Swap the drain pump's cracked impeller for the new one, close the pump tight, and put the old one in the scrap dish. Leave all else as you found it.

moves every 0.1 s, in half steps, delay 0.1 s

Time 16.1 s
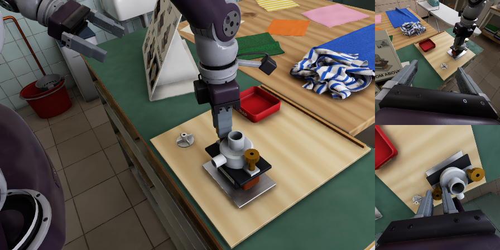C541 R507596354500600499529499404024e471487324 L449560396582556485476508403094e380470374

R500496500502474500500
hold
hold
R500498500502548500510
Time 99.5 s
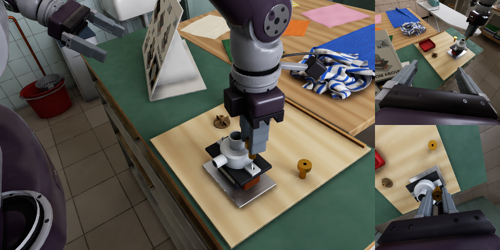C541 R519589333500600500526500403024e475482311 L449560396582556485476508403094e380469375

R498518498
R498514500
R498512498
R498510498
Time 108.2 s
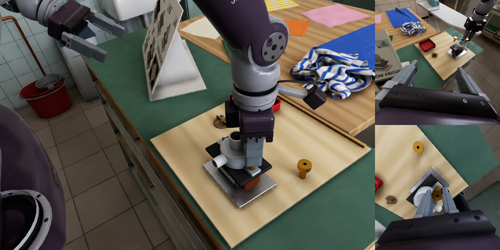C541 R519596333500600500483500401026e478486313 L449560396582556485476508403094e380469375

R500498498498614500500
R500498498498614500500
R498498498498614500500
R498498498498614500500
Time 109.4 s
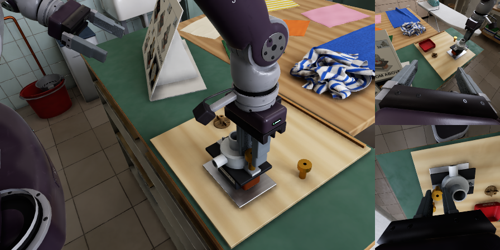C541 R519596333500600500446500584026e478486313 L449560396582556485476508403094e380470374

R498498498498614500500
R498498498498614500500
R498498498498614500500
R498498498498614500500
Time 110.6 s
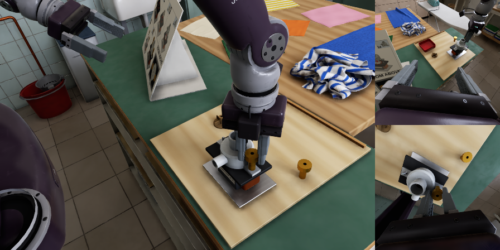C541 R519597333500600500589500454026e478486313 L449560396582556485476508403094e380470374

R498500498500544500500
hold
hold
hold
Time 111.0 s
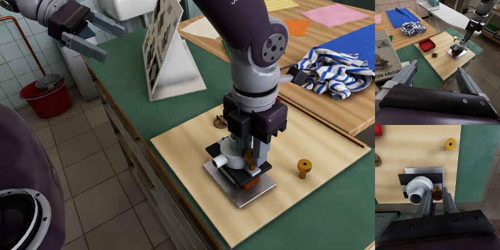C541 R519597333500600500564500423026e478486313 L449560396582556485476508403094e380470374

R498498498500454500510
R498498498500406500506
R500498500500386500500
R500498500502386500500
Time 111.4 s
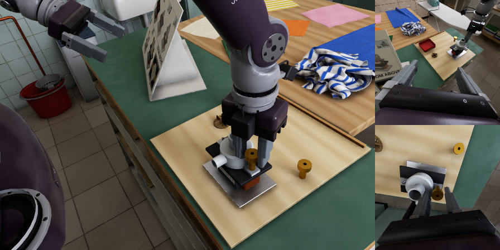C541 R519597333500600500585500447036e478486313 L449560396582556485476508403094e380470374

R498498500502386500500
R498498498500386500500
R498498498500386500500
R498498498500386502500
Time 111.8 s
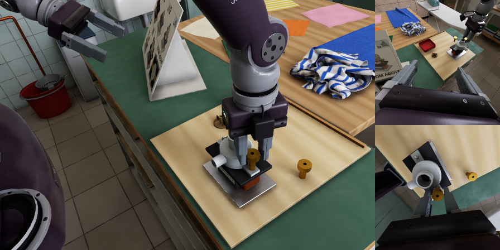C541 R519597333500600500598500518032e478486313 L449560396582556485476508403094e380470374

R498498498502386502500
R498498498502386500500
R498498498502386500500
R498498500500386500500
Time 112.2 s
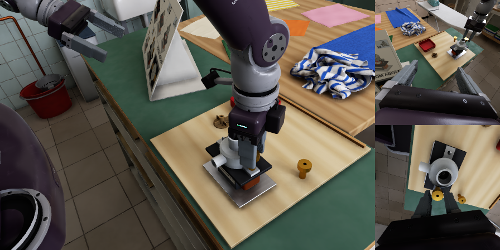C541 R519596333500600500544500590032e478486313 L449560396582556485476508403094e380470374

R500498500500386500500
R500498498500386500500
R498498498502386500500
R498498498502386500500
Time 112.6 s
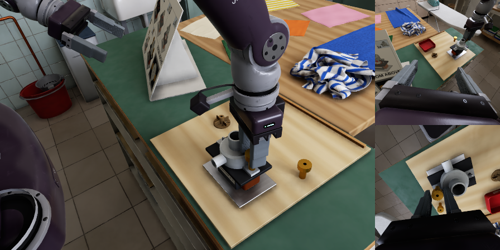C541 R519596333500600500462500593032e478486313 L449560396582556485476508403094e380470374

R498498498500386500500
R498498498500386500500
R498498500500386500500
R500498500502386500500
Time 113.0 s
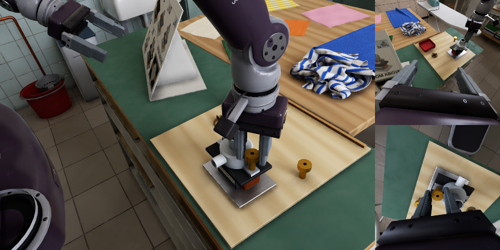C541 R519596333499600500406499534032e478486313 L449560396582556485476508403094e380470374

R498498500502386500500
R498498498502388500500
R498498498502386498500
R500498498502386498500
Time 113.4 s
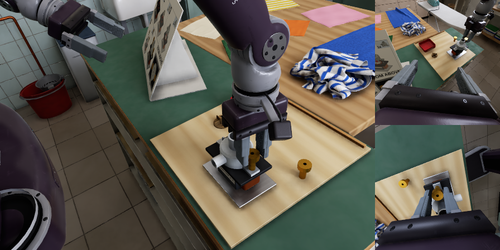C541 R519596333499600500412499453032e478487313 L449560396582556485476508403094e380470374

R498498498500386500500
R498498500500386500500
R498498500502386500500
R498498498502394500500
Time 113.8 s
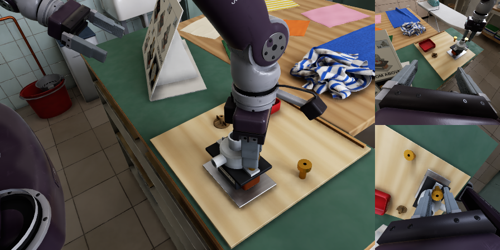C541 R519596333500600500466500406032e478487313 L449560396582556485476508403094e380470374

R498498498500432500500
hold
hold
R500498498
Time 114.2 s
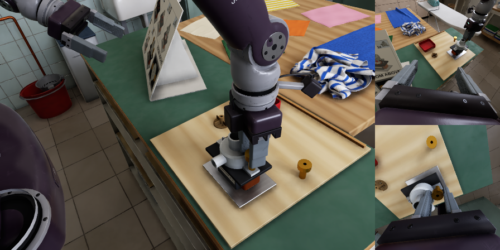C541 R519596333500600500527500404032e478487313 L449560396582556485476508403094e380470374

R500498498500500500468
hold
hold
hold
R498498498500508500500
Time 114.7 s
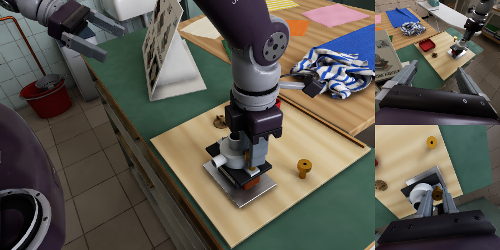C541 R519596333499600500526500404026e478487313 L449560396582556485476508403094e380470374

R498498498500548500500
R498498498500590500500
R498498498500610498500
R498498498500612498500
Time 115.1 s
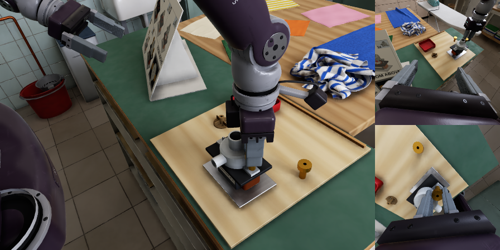C541 R519596333499600500483500401025e478487312 L449560396582556485476508403094e380470374

R498498498498612500500
R498498498500614500500
R498498500500614500500
R498498500498614500500
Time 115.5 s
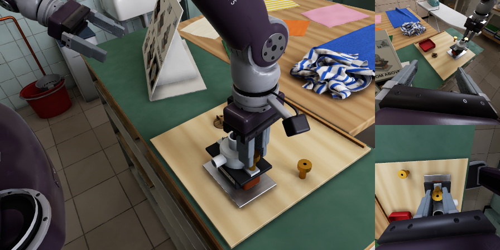C541 R519596333500600500416500446025e477487312 L449560396582556485476508403094e380470374

R498498500498614500500
R498498500500614500500
R498498500500614500500
R498498500500614500500
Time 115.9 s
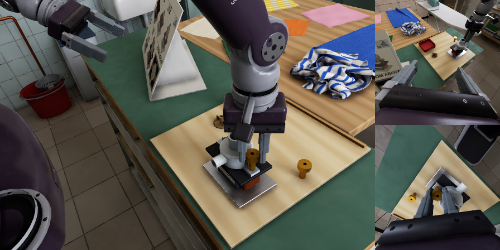C541 R519596333500600500403500526025e477487313 L449560396582556485476508403094e380470374

R498498500500614500500
R498498500500614500500
R500498500500614500500e507496503 Le500500498
R500498500500614500500
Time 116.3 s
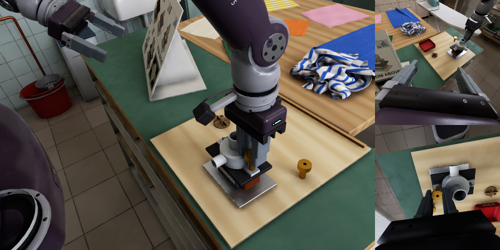C541 R519596333500600500446500584025e477487312 L449560396582556485476508403094e380470374

R500498500498614500500
R500498498498614500500
R500498498498614498500
R500498498498614498500
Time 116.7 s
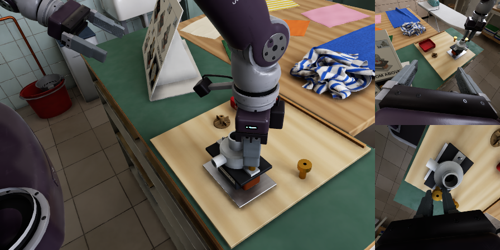C541 R519597333499600500536500593025e478486313 L449560396582556485476508403094e380470374

R500498498500614500500
R498498498500614500500
R498498498498614500500
R498498498498614500500
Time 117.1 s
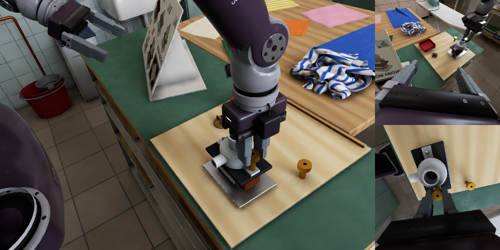C541 R519597333500600500593500536025e478486313 L449560396582556485476508403094e380470374

R498498498500614500500
R498498498500614500500
R498498498498614500500
R498498498498606500500
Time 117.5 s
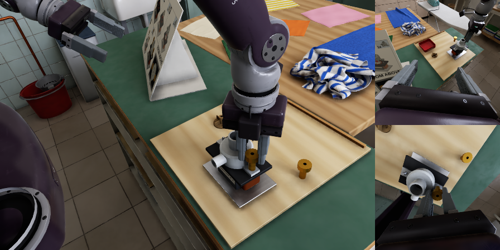C541 R519597333500600500589500454025e478486313 L449560396582556485476508403094e380470374

R498498498498568500500
R498498498500526500500
hold
hold
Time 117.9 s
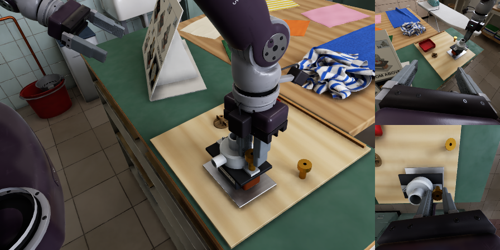C541 R519597333499600500563501423025e478486313 L449560396582556485476508403094e380470374

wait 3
R496498499
hold
hold
R496498499500458500510
R496498499500414500507
R498498498500396500500
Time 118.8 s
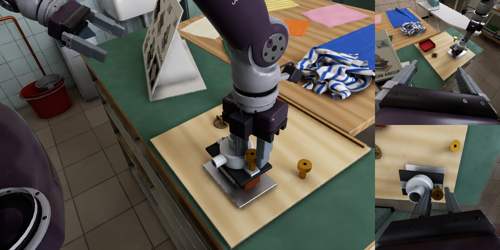C541 R519597333499600500572500430035e478486313 L449560396582556485476508403094e380470374

R500500498502394500500
R500500500502394500500
R498498500502394500500
R498498498500394500500
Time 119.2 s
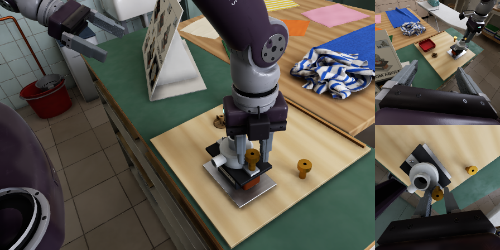C541 R519597333500600500600500500032e478486313 L449560396582556485476508403094e380470374

R498498498500394500500
R498498498500396500500
R498498498502396500500
R498498498502394502500
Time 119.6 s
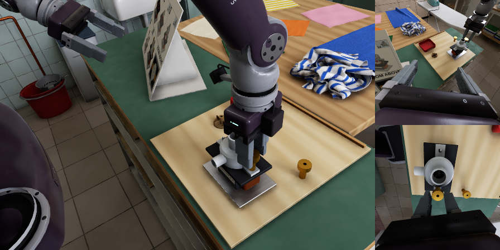C541 R519597333500600500571500570032e478486313 L449560396582556485476508403094e380470374

R498498500500394500500
R498498500500394500500
R498498500500394500500
R500498498500396500500
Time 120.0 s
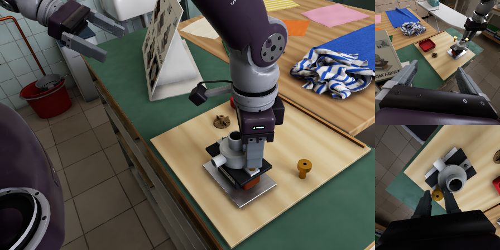C541 R518597333500600500501500600032e478486313 L449560396582556485476508403094e380470374

R500498498500402500500
R498498498500438500500
R498498498500476500500
hold
